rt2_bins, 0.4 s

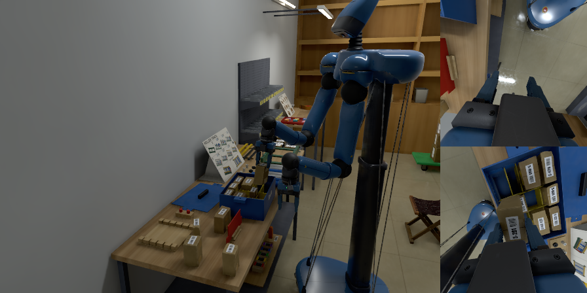R 478 113 1095, 12 10 -99, 92 -38 8, 50. L 374 395 994, 0 0 -100, -97 25 0, 62. Base. Camera 548 1732 1700, 9 -95 -30, -100 -9 -2

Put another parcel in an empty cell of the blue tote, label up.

0 141 174 128 108 150 141 127 128 128 128 128 128 128 87 128 128 128
